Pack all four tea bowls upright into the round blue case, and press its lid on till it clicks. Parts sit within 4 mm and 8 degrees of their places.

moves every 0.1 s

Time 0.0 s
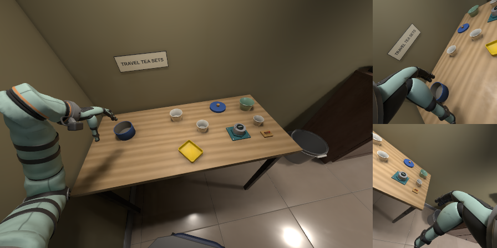C547 R607562282500600500520500598081t513490603i518589604m503590605e621517187 L424581323500600500480500402081t513510603i518411604m503411605e395599270

R500499499 L500499499
R500494498e498492500 L500495499
R499486497501500500500e494478498 L499486498501500500500e503489499
R499478497e494468498 L499477497e506482498
R499474497e496466501 L499475497e507479498
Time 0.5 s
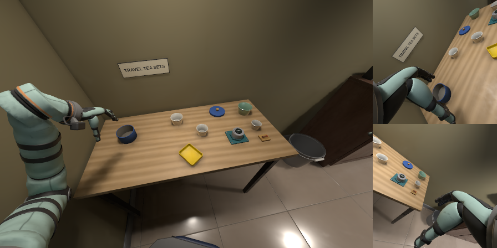C545 R608562285500600501520499598081t513490603i518589604m503590605e620515189 L424581327500600501480501402081t513510603i518411604m503411605e396600274

R500477499e499470503 L500477499e508480498
R501483501e501475505 L500483500e510484496
R500491502e502482505 L500491501499500500500e511491496
R500498501499500500500e500491504 L500498501e507498498
hold
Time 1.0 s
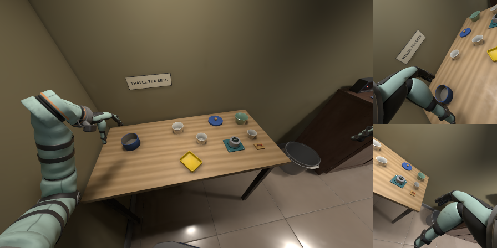C542 R609567291500600499520501598081t513490603i518589604m503590605e620513197 L426585333500600500480500402081t513510603i518411604m503411605e401603278

hold
hold
hold
B501499500
B504494502
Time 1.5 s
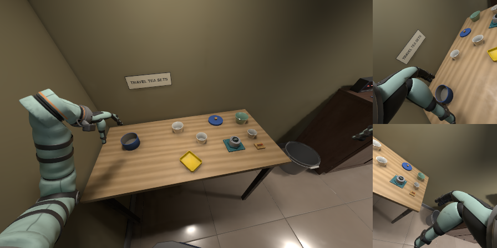C542 R609566291500600500520500598081t513490603i518589604m503590605e620513196 L426585333501600500480500402081t513510603i518411604m503411605e401603278

B510487505
B516479507
B521472509
B525467512
B530461514
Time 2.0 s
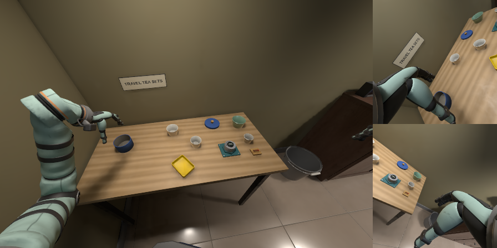C542 R609566291500600500520500598081t513490603i518589604m503590605e618513195 L426585333500600500480500402081t513510603i518411604m503411605e399603277

B533456515
B536452516
R502500499 B539450518
B541448519
B541447519
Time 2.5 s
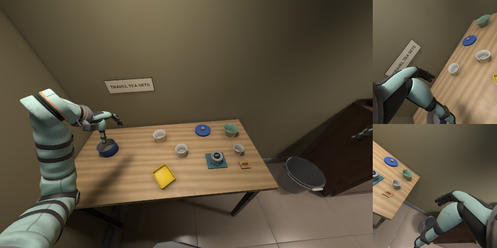C542 R609566291500600499520500598081t513490603i518589604m503590605e616513194 L426585333500600500480500402081t513510603i518411604m503411605e398603277

B541446518
B541447518
B539449518
B537452517
B534456515
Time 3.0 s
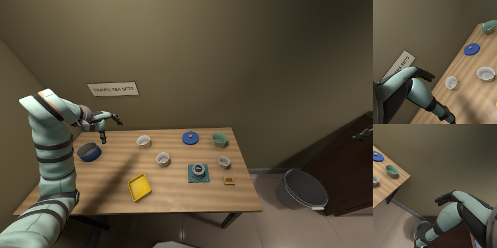C543 R609567291500600500520501598081t513490603i518589604m503590605e616513194 L425585332500600500480500402081t513510603i518411604m503411605e398603276

B530460514
B526466512
B522472510
B516479508
B511486505
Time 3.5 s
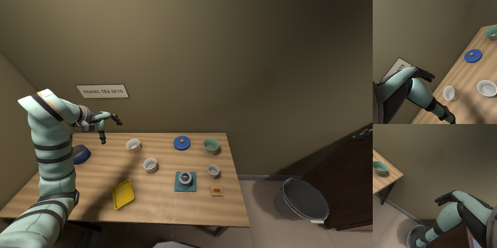C543 R609567291500600499520501598081t513490603i518589604m503590605e617512195 L425585332500600500480500402081t513510603i518411604m503411605e399603276

L497499498 B506493502
hold
hold
hold
hold
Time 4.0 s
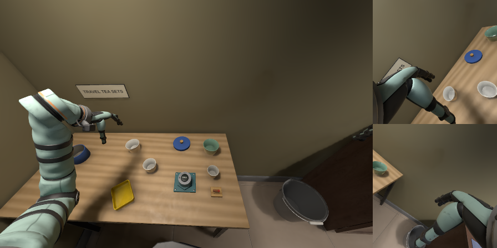C542 R609566291500600500520500598081t513490603i518589604m503590605e620513196 L426585333501600500480500402081t513510603i518411604m503411605e401603278

hold
hold
hold
hold
L508502501500501500500
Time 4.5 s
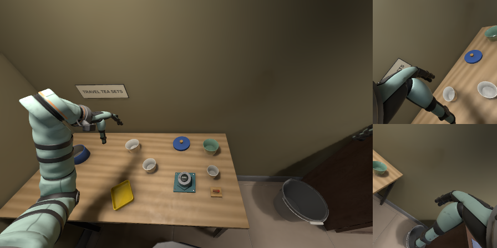C543 R609566291500600500520500598081t513490603i518589604m503590605e620513196 L426585333500600500480500402081t513510603i518411604m503411605e401603278

L520506504500503500500
L532511507500505500500
L542515509500506500500
L546516510500506500500
L548516511501506500500e542514506
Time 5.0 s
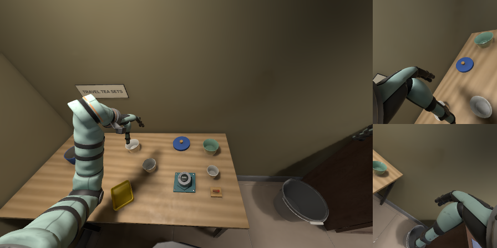C543 R609566291500600499520500598081t513490603i518589604m503590605e620513196 L447593338500600499471499404081t513510603i518411604m503411605e415609282

L548517511501506499500e545514503
L548517510500506499500e547513501
L548517510501507500500e549510498
L548517511501507500500e549508495
L548517511501506499500e548505494
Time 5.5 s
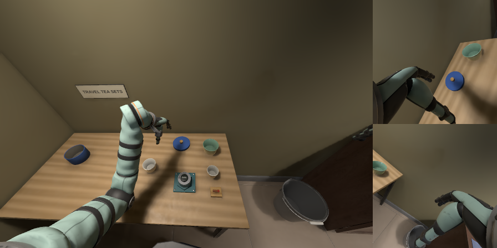C543 R609566291500600500520500598081t513490603i518589604m503590605e619512196 L474603344500600500459500409081t513510603i518411604m503411605e440614282

L547517511500506499500
L547517511500506500500
L547518511501506500500e534496494
L548517511501506499500e518494500
L547517511501506499500e510492507
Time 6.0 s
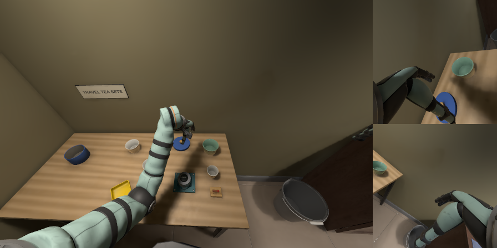C542 R609566291500600500520500598081t513490603i518589604m503590605e619513196 L501614351500600499449499414081t513510603i518411604m503410605e459613280

L546518511501507499500e508490511
L545518511501507499500e512488511
L543517510500506499500e512486511
L537517509500505499500e509485513
L525515507501505499500e507489508
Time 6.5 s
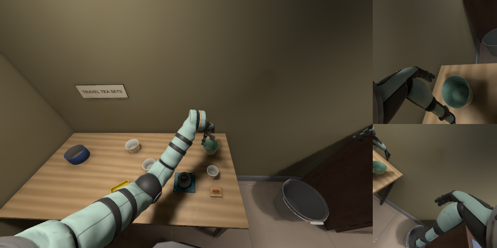C543 R609566291500600500520500598081t513490603i518589604m503590605e619512196 L525624357499600500439499421081t513510603i518411604m503410605e465606287

L514512504e505494503
L505506501500501499500
L500501500500501499500
hold
hold
hold
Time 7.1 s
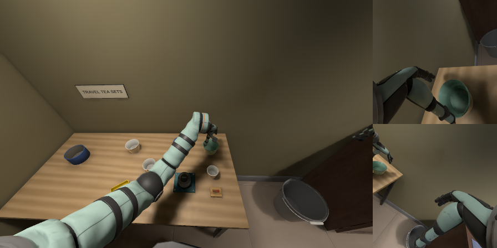C543 R609566291500600500520500598081t513490603i518589604m503590605e619512196 L528627358500600500437500423081t513510603i518411604m503410605e466604288

hold
L498498499
L497497499
L497497499
hold
hold
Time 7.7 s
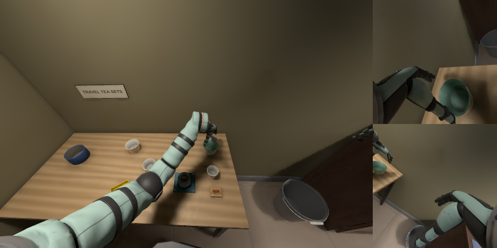C543 R609566291500600500520500598081t513490603i518589604m503590605e619513196 L527626357500600500437500422081t513510603i518411604m503410605e466604288

L501505497
L502513495
L502517494
L502516495e501505495
L501515497
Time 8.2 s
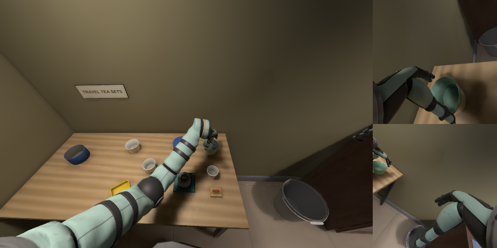C543 R609566291500600500520500598081t513490603i518589604m503590605e619512196 L529634355500600500437500422081t513510603i518411604m503410605e466607284

L499512499
L499508499
L499505499
L499502499
hold
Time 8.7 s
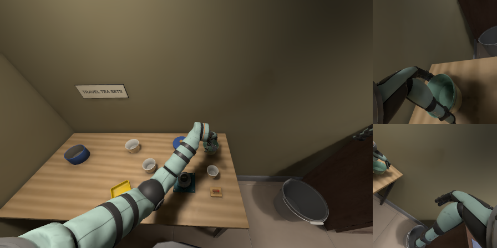C543 R609566291500600500520500598081t513490603i518589604m503590605e619512196 L529638355500600500437500422081t513511603i518410604m503410605e467608283

hold
Lm500503500
L499499499m500505500
Lm500505500
Lm500505500
Lm500501500
Lt500493502i500505501m500502500
Lt500486504i500509503m500503501
Lt500481504i500511503m500506501
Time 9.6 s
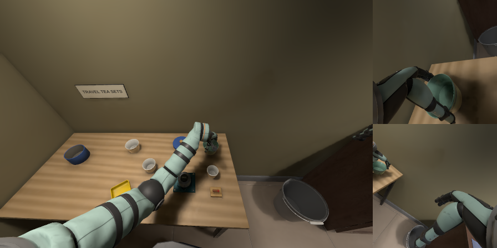C543 R609566291500600500520500598081t513490603i518589604m503590605e619512196 L529638355500600500437500422081t513509604i518412605m503415605e467608283

hold
Lt500482503i499511503m500508500
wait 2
Lm500507500
L499498499
L499490499
L498480500
L494467500500498500500e493493512
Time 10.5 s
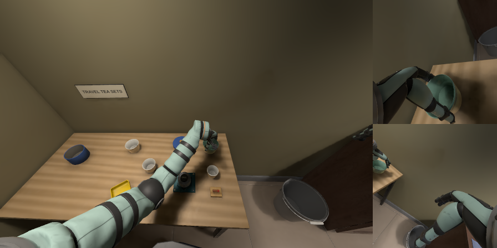C543 R609566291500600500520500598081t513490603i518589604m503590605e619512196 L529635355500600500437500422081t512509604i518413605m503416605e467607283

L487459498500495500500e492494510
L472463498500493500500e493501501
L457473498500491500500
L448485497500490500500
L444494497499490500500e468513495
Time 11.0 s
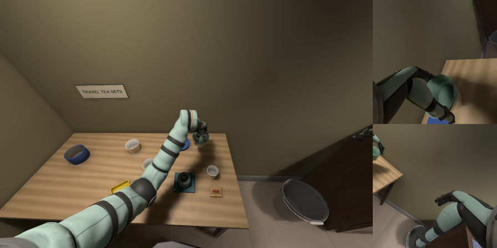C543 R609566291500600500520500598081t513490603i518589604m503590605e619512196 L512619355500600501448501414081t512509604i518413605m503416605e458610285

L444498497499490500500e466512494
L444499497500490500500e466510493
L444499497500490500500e467509492
L444498497500490501500e475509490
L443499497500490501500e482509488
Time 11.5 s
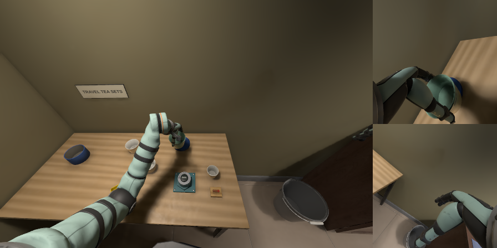C543 R609566291500600500520500598081t513490603i518589604m503590605e619512196 L482619353501600500465501406081t512509604i518413605m503416605e441616279

L443499497499490500500e486508487
L443499497499489500500e489506488
L444499497500489501500e494506489
L444499497500490501500
L443499497500490501500e489503493
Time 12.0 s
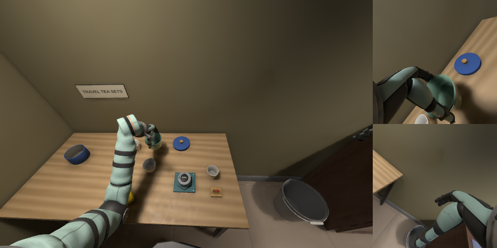C543 R609566291500600500520500598081t513490603i518589604m503590605e619512196 L451619352501600500484500401081t512509604i518413605m503416605e435620273

L443499497500490501500e491501495
L444499497500490501500e494500497
L444499497500490501500e495499500
L444499497500490500500
L444499497500489500500e493497505
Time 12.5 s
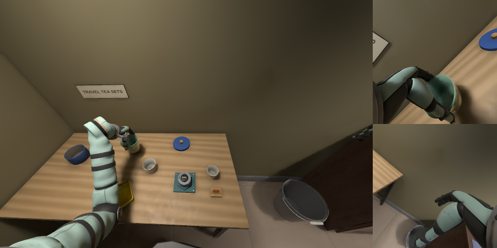C543 R609566291500600500520500598081t513490603i518589604m503590605e620513196 L421620351501600500502500400081t512509604i518413605m503416605e430620271

L444498497500489501500
L445499496500490501500
L444499496500490501500e492492510
L445499497500490501500
L445498497500490501500
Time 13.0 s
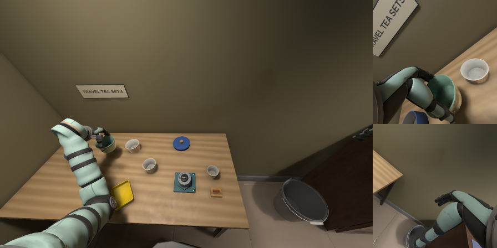C543 R609566291500600500520500598081t513490603i518589604m503590605e620513196 L390620349501600500521500402081t512509604i518413605m503416605e425617276

L445498497500490501500m502507500
L445498497500490501500e488485516
L445499496500490501500e486483515
L446499496500490501500e480482511
L449498497500489501500e479481510
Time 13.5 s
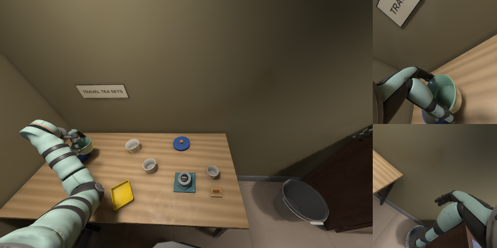C543 R609566291500600500520500598081t513490603i518589604m503590605e620513196 L360620348501600500539499408081t512509604i518413605m504416605e415608282

L453498497500490501500
L464497497500492501500e489483511
L477498498500494501500e497486511
L489498499e501492507
hold
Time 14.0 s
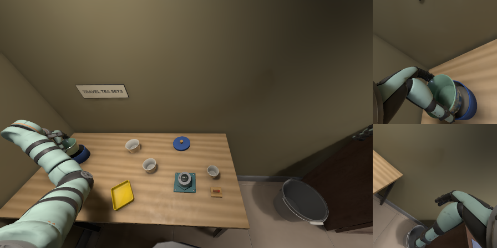C543 R609566291500600500520500598081t513490603i518589604m503590605e620513196 L344620347501600500551499414081t512509604i518413605m504416605e409600287

hold
hold
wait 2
L501498499
L502498499
hold
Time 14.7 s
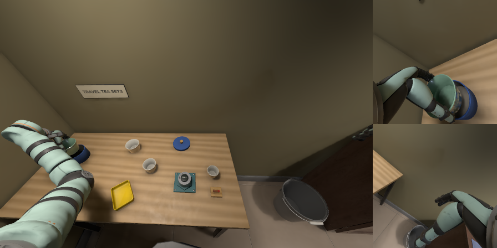C543 R609566291500600500520500598081t513490603i518589604m503590605e620513196 L344620347501600500551499414081t512509604i518413605m504416605e410600287

hold
Lt501482503i499509502m500507500
hold
L500502500
L499509501
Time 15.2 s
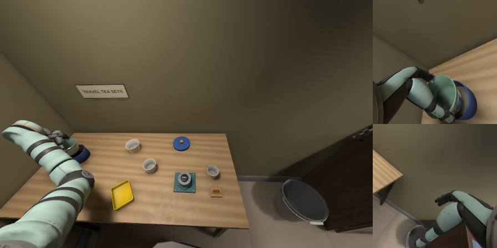C543 R609566291500600500520500598081t513490603i518589604m503590605e620513196 L344621347501600499551499414081t512510603i518413605m504417605e410600287

L499515501
L499518500501499501500
L500517499
L501514499
L501510499
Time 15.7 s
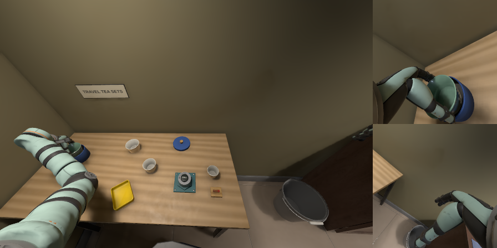C543 R609566291500600500520500598081t513490603i518589604m503590605e620513196 L344631348500600500551500414081t513510603i518413605m504417605e412602287

L500507499
L500504499t501491502i499504501m500503500
L500501499t499500500i500499500m500501500
L500499499t500501500m500499500
Lt500501500i500498499m500498500
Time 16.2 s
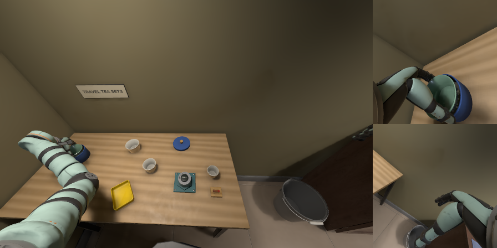C543 R609566291500600500520500598081t513490603i518589604m503590605e620513196 L343634348500600500551500414081t512512603i518413605m504416605e413602287

Lt500501500m500497500
Lt500502499m500496500
Lt500501500m500496500
Lt500499500m500498500
Li499496499m500514499
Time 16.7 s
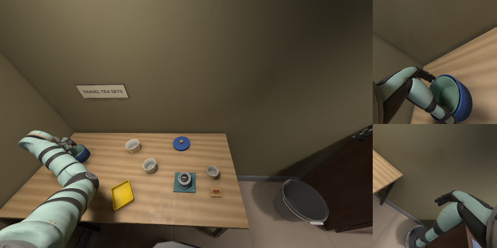C543 R609566291500600500520500598081t513490603i518589604m503590605e620513196 L343634348500600500551500414081t513512603i518415605m504412606e413602287

Li497496499m500538488
Lt500499501i496497499m501548467
Li496499499m502537460
Lm502516468
Lm501504485
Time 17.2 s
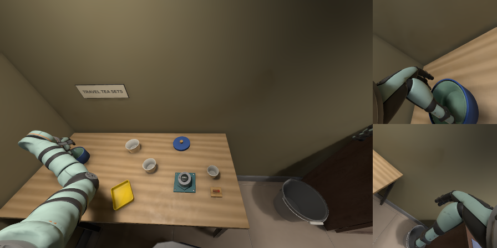C543 R609566291500600500520500598081t513490603i518589604m503590605e620513196 L343633348500600500551500414061t513511603i513411604m505463565e413602287

hold
hold
hold
L503489500
L509479500500501500500t500498501i500502501e502501500
L524479503500503500500e511507499
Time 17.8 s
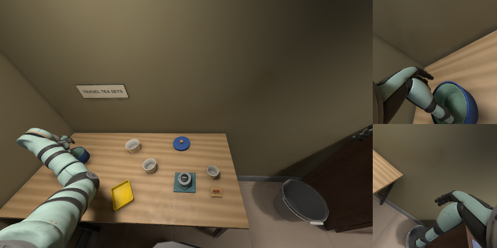C543 R609566291500600500520500598081t513490603i518589604m503590605e620513196 L345629348500600500551500414061t513510603i513411604m505464563e413603287

L540484506500505500500e522512500
L550490507500508500500e527514499
L554496508500510499500e528514496
L555499508500512499500e528512496
L554499508500512499500e528510496
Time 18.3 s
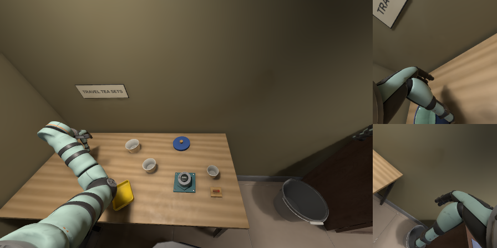C543 R609566291500600499520500598081t513490603i518589604m503590605e620513196 L372625352499600500536500407058t513509604i513413605m505464563e427610285

L554499509500512499500e527509496
L555499509500512499500e526507496
L555499508500512499500e526505496
L554499508500512499500e525503496
L550500508500512500500e523502497
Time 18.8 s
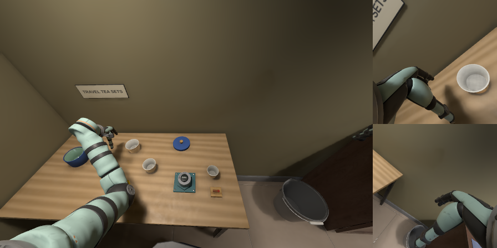C543 R609566291500600500520500598081t513490603i518589604m503590605e620513196 L402625358500600500515500401058t513509604i513413605m505464563e442614282

L545502507500511500500e520501497
L533504505500509499500
L519506502500506499500
L509504500500503499500
hold
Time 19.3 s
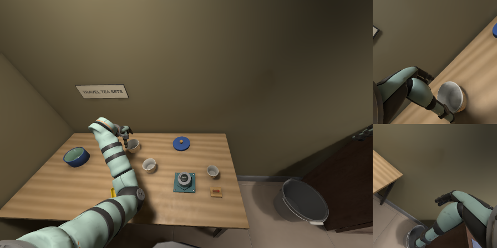C543 R609566291500600500520500598081t513490603i518589604m503590605e619513196 L418628360500600500501500400058t513508604i513413605m505464563e449615281

hold
hold
L499499500
L499500500
L498506500
L498512500
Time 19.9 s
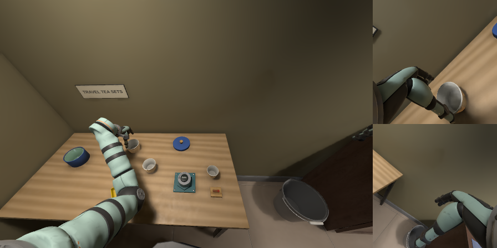C543 R609566291500600500520500598081t513490603i518589604m503590605e620513196 L418629361500600500500500400058t513508604i513413605m505464563e449615281

L498515500
L499515500
L499513499
L499511499
L500508499
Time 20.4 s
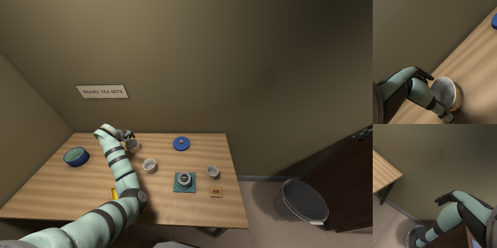C543 R609566291500600500520500598081t513490603i518589604m503590605e620513196 L417638361500600500500500400058t513508604i513413605m505464563e451616279

L500504499
L499501499
hold
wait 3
L499499500
L498499500
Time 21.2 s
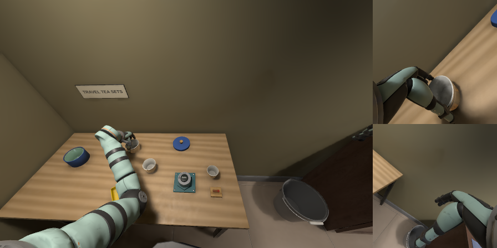C543 R609566291500600500520500598081t513490603i518589604m503590605e620513196 L417639361500600500501500400058t513508604i513413605m505464563e452616279

hold
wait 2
Lt500496501i500505501
hold
Lt500496500i500506500
Lt500501500i500503500
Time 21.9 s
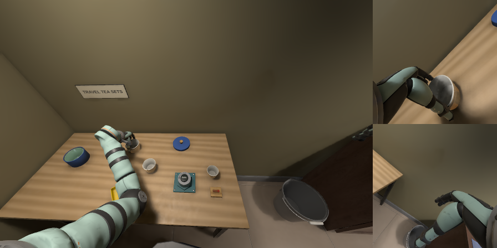C543 R609566291500600500520500598081t513490603i518589604m503590605e620513196 L417639361500600500501500400053t513506604i513418605m505464563e451616279

Lt500495501i500505501m500500499
Lt500487503i500510502m500500497
Lt500482503i500516502
Li501516502m500500497
Lt501484502i501517501m500500497
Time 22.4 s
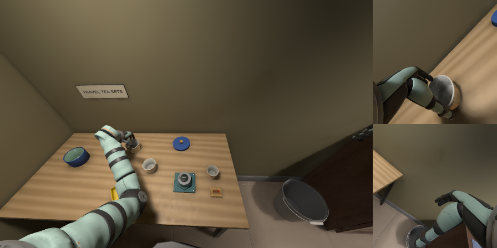C542 R609566291500600500520500598081t513490603i518589604m503590605e620513196 L417639361500600500501500400049t512504605i512420606m505464560e451616279

hold
Lm500500497
hold
hold
L500490499m500500498
L499479499e494499504
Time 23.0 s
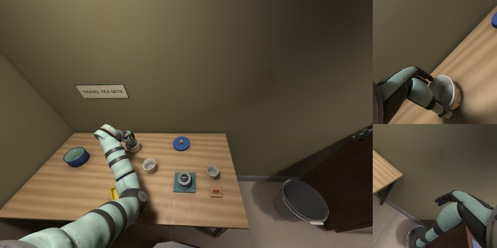C543 R609566291500600500520500598081t513490603i518589604m503590605e620513196 L417636361500600500501500400049t513504605i513421606m505463555e451616279

L495468498500498500500e489496508
L489461497500496500500t500483502m500499498
L475463495500494500500
L460473493500491500500
L451484491500490500500e472494508
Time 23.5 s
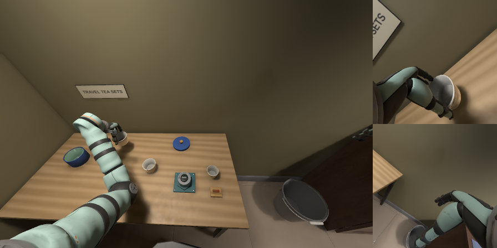C543 R609566291500600500520500598081t513490603i518589604m503590605e619513196 L404620359500600500512500401049t513504605i513421606m505462553e442613284

L447493490500490500500e471495505
L446498490500490500500e473494504
L446499490500490500500e474493504
L447498490500491500500e474491504
L447498490500491501500e474490504
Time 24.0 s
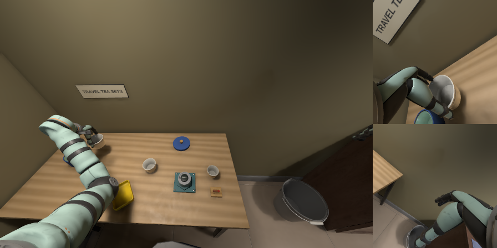C543 R609566291500600500520500598081t513490603i518589604m503590605e620513196 L374619353501600500530499405049t513504605i513421606m505462553e427609286

L447498490500490501500e475488504
L448499489500490501500e475486504
L451498490500490501500e476485504
L456498491500490501500e478485503
L467498494500492501500
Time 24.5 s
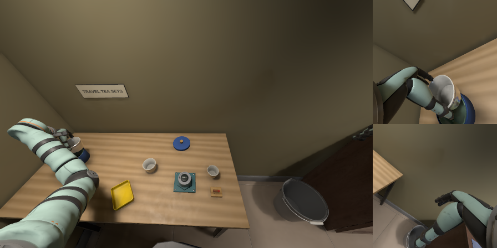C543 R609566291500600500520500598081t513490603i518589604m503590605e620513196 L348620349501600499547499412049t513504605i513421606m505462553e413601288

L478498496500495501500
L490498497500497501500
hold
hold
hold
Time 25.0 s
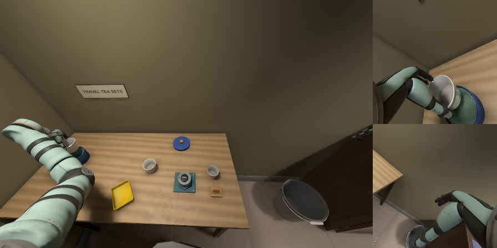C543 R609566291500600500520500598081t513490603i518589604m503590605e620513196 L343619348500600499550499414049t513504605i513421606m505462553e410599289

hold
hold
L501498499
hold
L501498499
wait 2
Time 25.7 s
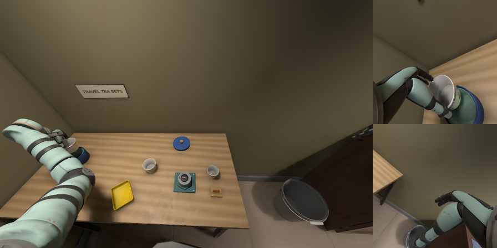C543 R609566291500600500520500598081t513490603i518589604m503590605e620513196 L344619348500600499550499414049t513504605i513421606m505462553e410599289

L502504493
L504511487
L503517489501500500500
L502520494
L501518497
